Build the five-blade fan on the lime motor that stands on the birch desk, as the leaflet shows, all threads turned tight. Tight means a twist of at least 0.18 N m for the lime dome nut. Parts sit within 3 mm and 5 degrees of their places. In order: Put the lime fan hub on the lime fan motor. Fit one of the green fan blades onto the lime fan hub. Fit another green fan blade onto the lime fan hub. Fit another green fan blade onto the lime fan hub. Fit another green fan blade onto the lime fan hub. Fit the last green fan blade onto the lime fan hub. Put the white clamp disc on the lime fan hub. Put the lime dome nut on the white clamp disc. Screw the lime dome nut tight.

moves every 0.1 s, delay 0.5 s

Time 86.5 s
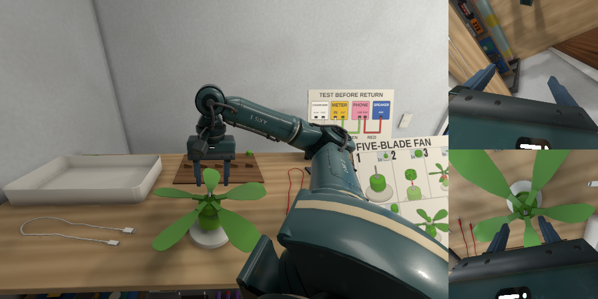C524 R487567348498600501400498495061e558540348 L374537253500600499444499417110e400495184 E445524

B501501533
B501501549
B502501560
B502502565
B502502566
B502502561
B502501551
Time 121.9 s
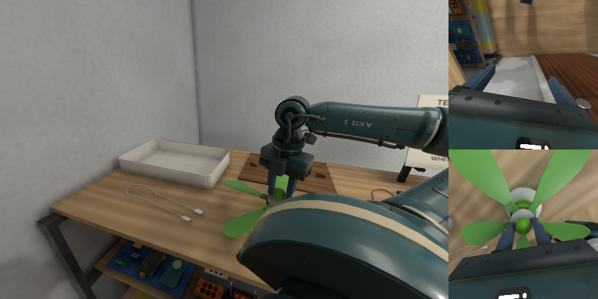C524 R531573343499600501580502440037e595522302 L374537253500600499444499417110e400495184 E445524

R500500500500442499500e500501501
R500500500500442499500
R500500500500442500500e500502500
R500500500499442500500e501500499
R500500500499442499500
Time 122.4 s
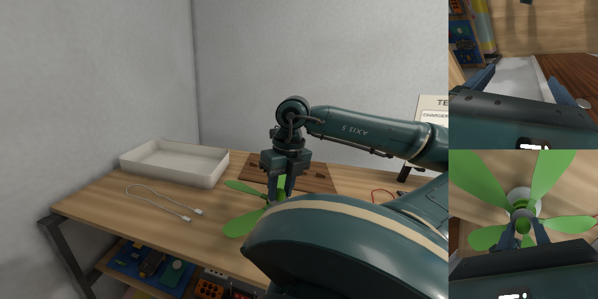C524 R530573343499600501590501543037e596531305 L374537253500600499444499417110e400495184 E445524

R500500500500442499500e500499500
R500500500500442500500
R500500500500442500500e500497498
R500500500500442500500
R500500500499442499500e500502502
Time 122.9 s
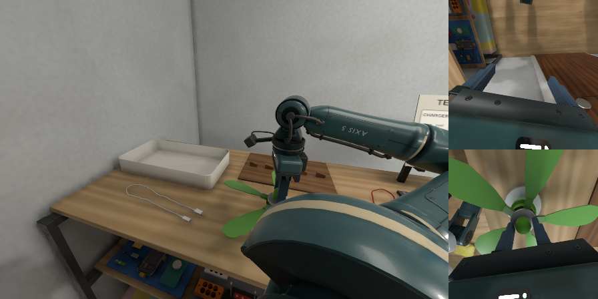C524 R531573343499600501503499600037e596532306 L374537253500600499444499417110e400495184 E445524

R500500500499442499500e500498500
R500500500500444499500
R500500500500454500500
R500500500500466500500e500496498
R500500500500482500500
